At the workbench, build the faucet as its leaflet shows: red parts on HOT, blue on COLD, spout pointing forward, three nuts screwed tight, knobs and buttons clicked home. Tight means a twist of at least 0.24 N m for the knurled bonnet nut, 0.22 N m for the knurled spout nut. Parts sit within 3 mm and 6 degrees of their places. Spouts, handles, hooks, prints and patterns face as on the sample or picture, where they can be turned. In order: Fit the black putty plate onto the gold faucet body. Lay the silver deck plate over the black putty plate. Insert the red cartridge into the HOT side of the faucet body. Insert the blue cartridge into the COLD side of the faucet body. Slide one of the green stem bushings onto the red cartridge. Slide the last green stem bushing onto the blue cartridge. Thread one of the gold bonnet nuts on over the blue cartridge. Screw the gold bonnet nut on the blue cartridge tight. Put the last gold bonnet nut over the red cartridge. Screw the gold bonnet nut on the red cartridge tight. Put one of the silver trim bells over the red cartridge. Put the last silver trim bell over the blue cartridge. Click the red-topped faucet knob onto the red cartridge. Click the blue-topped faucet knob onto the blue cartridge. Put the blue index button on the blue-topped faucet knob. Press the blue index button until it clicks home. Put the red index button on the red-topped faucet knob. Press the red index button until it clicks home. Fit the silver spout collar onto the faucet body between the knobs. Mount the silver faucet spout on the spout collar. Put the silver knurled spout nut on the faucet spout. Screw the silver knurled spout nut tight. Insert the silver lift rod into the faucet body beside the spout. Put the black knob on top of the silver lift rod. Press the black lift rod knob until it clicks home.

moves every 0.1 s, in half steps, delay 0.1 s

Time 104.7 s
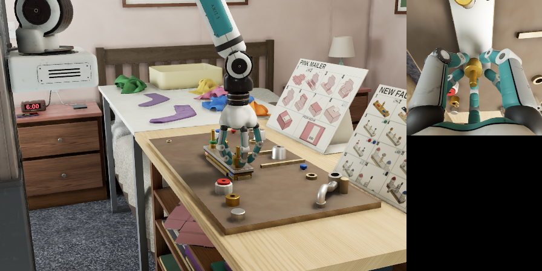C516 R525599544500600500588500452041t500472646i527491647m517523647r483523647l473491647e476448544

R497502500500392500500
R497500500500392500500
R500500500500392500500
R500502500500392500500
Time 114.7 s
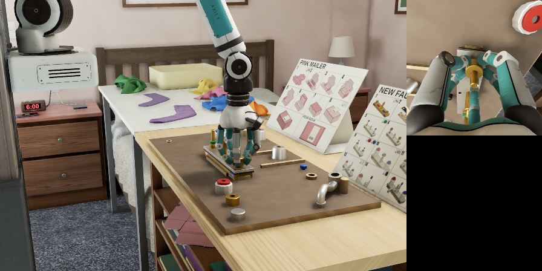C516 R525600544500600500420500559029t500478648i522493647m514518648r487519648l479493647e476449544

R499502499500608500500t500507497i494502497m494493496r505492496l507502497
R499502499500608500500t500511495i489504493m491489492r508488493l512504493
R499502499500608500500t500513494i485505492m489486490r510485491l516505491
R499502499500608500500i486505492
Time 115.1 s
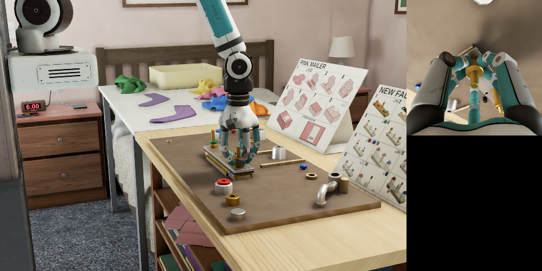C516 R525600544500600500484500599027t500479647i520493646m513517647r488518647l480494647e476449544

R499500499500608500500l515504492
R499500499500608500500
R499500499500608500500
R499500499500608500500
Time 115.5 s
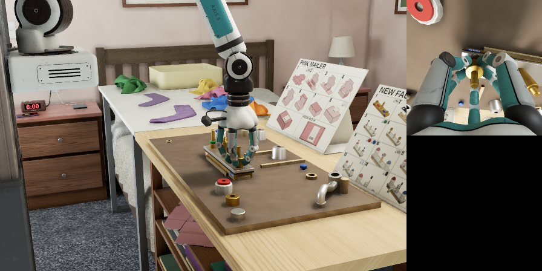C516 R525600544500600500560500580027t500479647i520494646m513517647r488518647l480494647e476449544

R500502500500608500500
R500500500500608500500
R499500499501608499500
R499502499500608497500
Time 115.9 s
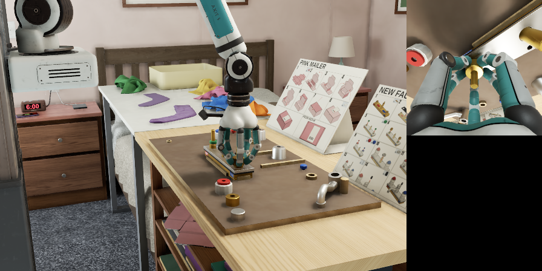C516 R525600544499600500599501514027t500479647i520493646m513517647r488517647l480494647e476449544

R499500499500608500500
R499500499500608500500
R499502499500608500500
R499500499500608500500
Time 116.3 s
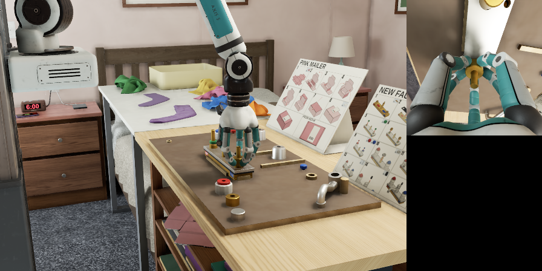C516 R525600544500600500579500439026t500479647i520493646m513517647r488517647l480493647e476449544

R499500499500608500500
R499502499500608500500i487504493m489487491r510488492
R499500499499608499500
R499500499499608499500
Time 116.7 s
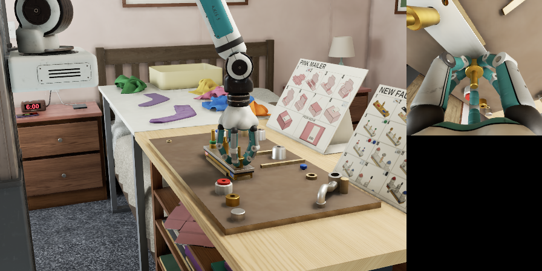C516 R525600544500600500512500401026t500479647i520493646m513517647r488517647l480494647e476449544

R499502499500608500500
R499500499500608500500
R499500499500608500500
R499502499499608499500
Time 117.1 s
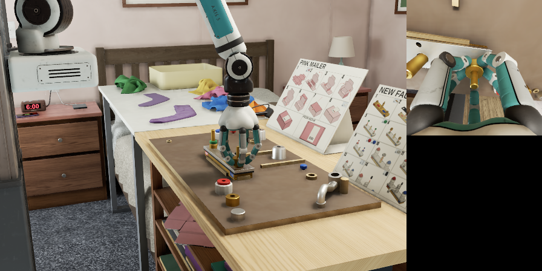C516 R525600544500600500430500428027t500479647i520493646m513517647r488518647l480494647e476449544

R499500499499608499500
R499500499500580500500
R499500499500538500500
R499500499500510500500
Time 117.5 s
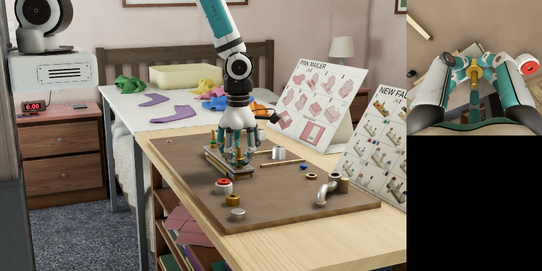C516 R525600544500600500403500475027t500479647i520493646m513517647r488518647l480494647e476449544

R499500499500502500500
Rm488488492l515503492
hold
Rt500511495i488504494m489489493r509488493l514503493
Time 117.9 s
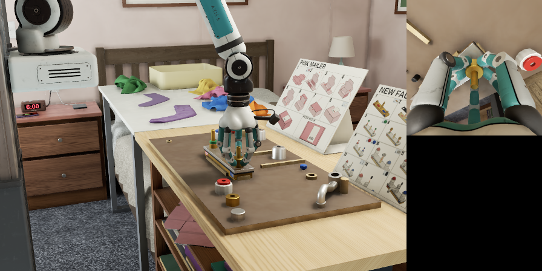C516 R525600544500600500403500478027t500479647i520493646m513517647r488518647l480494647e476449544

R499500499500496500500t500505498i494502498m495495497r504495497l506502497
R499500499500492500500t500499500i500499500m500499500r501500500l500501500
R499502499500480500500i500499500m501500500r500501500l499500500
R499502499500464500500t500499500i501499500
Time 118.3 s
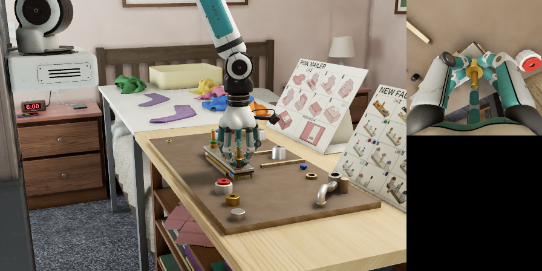C516 R525600544500600500404500473029t500477647i521493647m513518648r487519647l479493647e476449544

R499502499500438500500m501500499r500501499l499500499
R499502499500412500500t500498499i502499499m501501499r499501499l499500499
R499502499500396500500t500494499i505498499m504505499r497505499l495499499
R497502500500392500500i506498500l494498500
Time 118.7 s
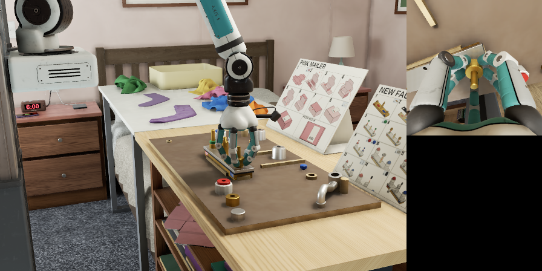C516 R525600544500600500429500429032t500476647i523493646m514519647r486520647l477492647e476449544

R497500500500392500500i504499501m502504500r498503500
R499500499500392500500t500499500i501500501l498499500
R499500499500392500500
R499502499500392500500
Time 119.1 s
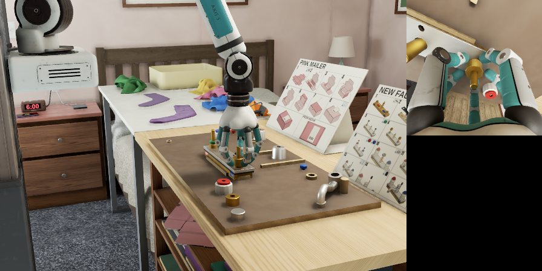C516 R525600544500600499501499400041t500471647i527491647m517523647r484523646l472491646e476449544

R499502499501392501500
R499502499501392501500
R499500499500392500500
R497500500500392500500
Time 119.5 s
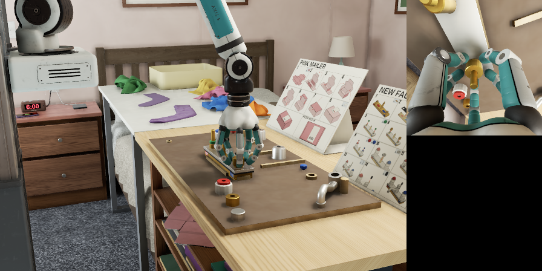C516 R525600544500600500572500431041t500471647i527491647m517523647r484523646l473491646e476449544

R497502500500392500500
R499502499500392500500
R499502499500392500500
R500500500500394500500
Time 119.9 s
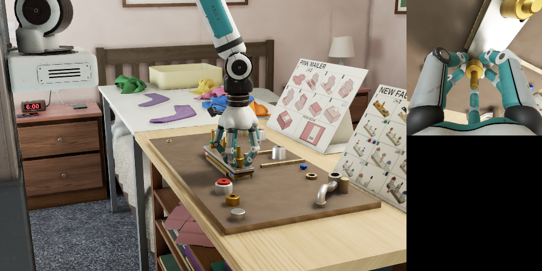C516 R525600544500600500600500503041t500471647i527491647m517523647r484523646l473491646e476449544

R497500500500394500500
R497500500500392500500
R499502499500392500500
R499502499500392500500
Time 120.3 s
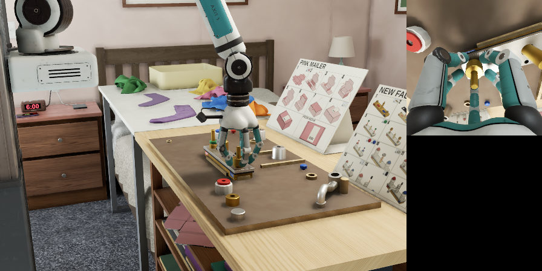C516 R525600544500600500568500573041t500471647i527491647m517523647r484523646l473491646e476449544

R499502499500392500500
R499500499500392500500
R499500499500392500500
R497502500500420500500
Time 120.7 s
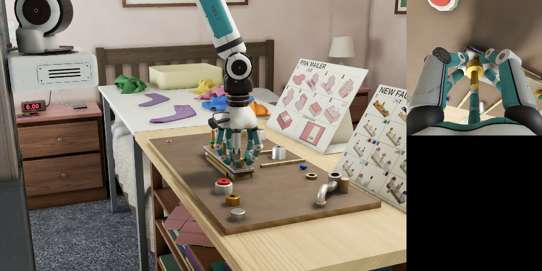C516 R525600544500600500495500600041t500471647i527491647m517523647r484523646l473491646e476449544

R499502501500462500500
hold
R499500499
hold
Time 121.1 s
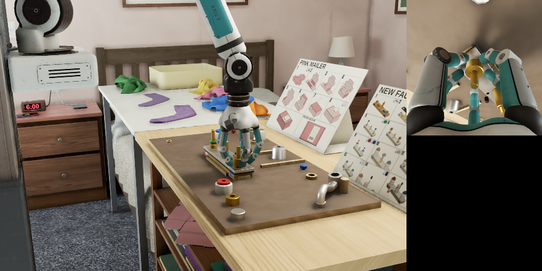C516 R525600544500600500469500595041t500471647i527491647m517523647r484523646l473491646e476449544

hold
R499502499500504500500t500502500i498501500m499498500r501498500l501500500
R499502499500508500500t500505500i495502500m497496500r502496500l504501500
R499502499500514500500
R497500500500522500500t500505500i495501500m497496500r503496500l504502500
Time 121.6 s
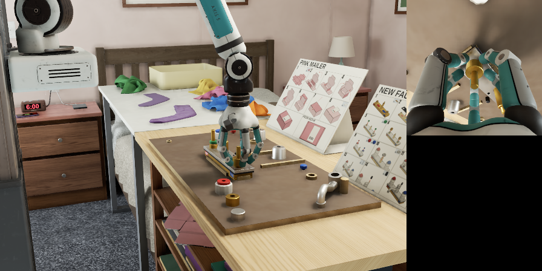C516 R525600544500600500473500596036t500474647i524492647m515521647r485521647l474491646e476449544

R497500500500542500500t500505500i494501500m497496500r503496500l504502500
R500502500500564500500t500505500i494502500m497496500r503496500l504502500
R500502500500586500500t500500499i499501499m497495500r500499500l504501500
R500502500500602500500t500503499i494503497m497496498r503496498l503501499
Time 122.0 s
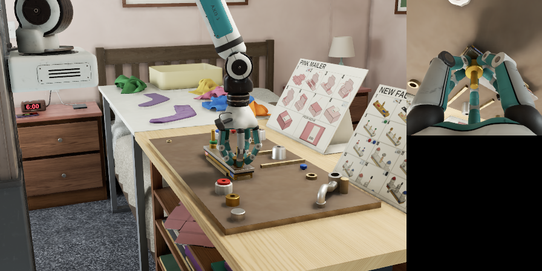C516 R525600544500600500509500600029t500478647i521492648m513518647r487519647l478493647e476449544

R500502500500608500500t500510495i485506491m491489492r508488492l512504493
R499502499500608500500t500517492i477509486m486482486r513481487l520506488
R499502499499608499500t500518490i474509484m485480485r514479486l522507486
R499500499499608499500r513480486
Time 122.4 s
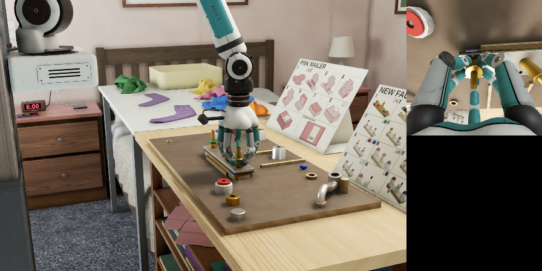C516 R525600544500600500583500556026t500479646i519493647m512517646r488518646l480494646e476449544

R499500499501598499500
R499500499501586499500t500514493i480508489m488484489r510483490l517505491
R499500499500576500500t500512494i482508490m489486490r508484491l515504492
R499500499500568500500t500514492i479509487m486485488r509482489l518504490
